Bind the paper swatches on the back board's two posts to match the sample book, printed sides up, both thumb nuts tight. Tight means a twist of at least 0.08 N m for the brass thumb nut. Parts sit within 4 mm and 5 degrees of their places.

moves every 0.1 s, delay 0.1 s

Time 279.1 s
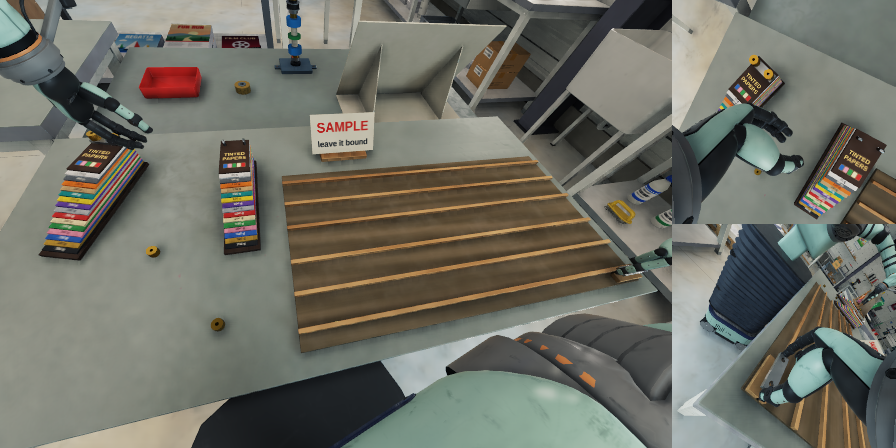C557 R659596296500600500402500480036t513507605i512571605m505538554e635541251 L427569333572569505569428488030t513482604i520440606m505439605e406508253 E474546

R466482508
R454489512e501515485
R449493514t501516499i502484499m500500499e501523490
R448495514500500501500t501515499i502485499e500524496
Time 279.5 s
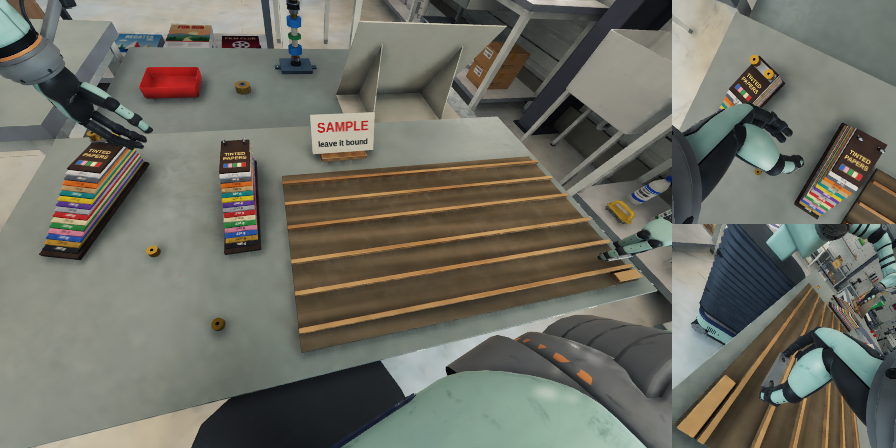C557 R643590301501600500402501480035t513507605i512572605m505538554e635542244 L427569333573569505569428488030t513482604i520440606m505439605e406508254 E474546

R447496514e499526501
R446495514i501484499
R446494514t501516499
R447495514
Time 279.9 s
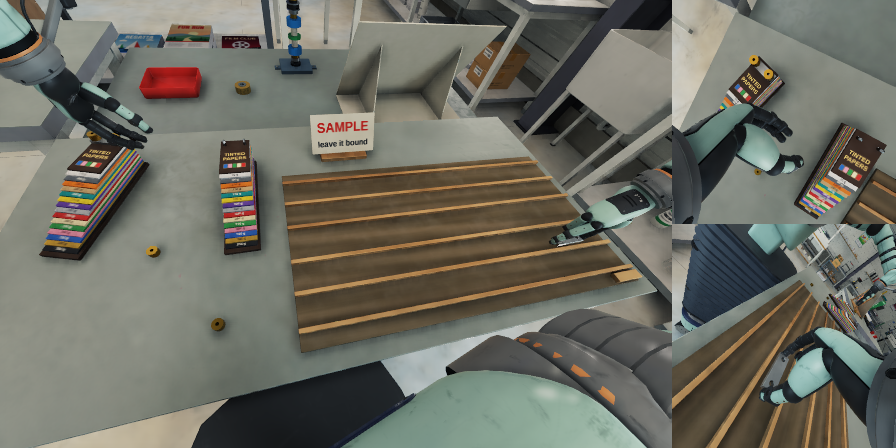C557 R617588308501600500402501479036t513507605i513572605m505538553e635555245 L427569333572569505569428488030t513482604i520440606m505439605e406508254 E474546

R447495514t500517498i501482498
R447495515
R446495515
R446495514i501483498e490521535
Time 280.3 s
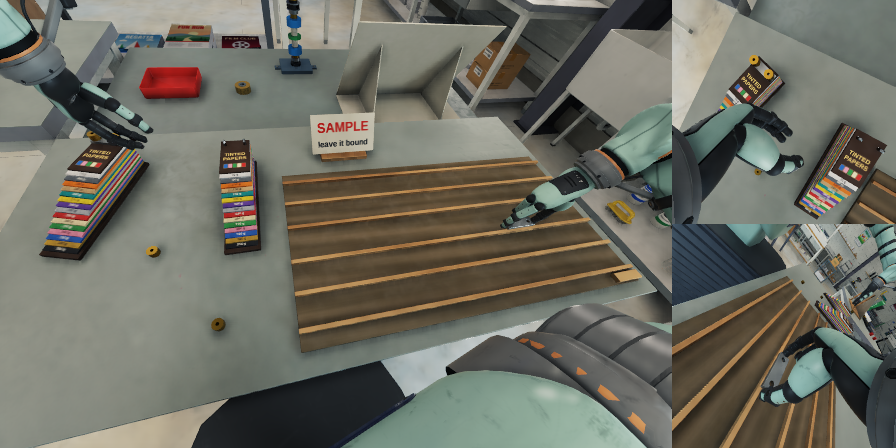C557 R593587315501600500402501479036t512507604i513572605m505538553e633564256 L427569333572569505569428488030t513482604i520440606m505439605e406508254 E474546

R446495514t501516499i501484499
R447495514t501515499i501486499
R447495514
R446494514i501485499
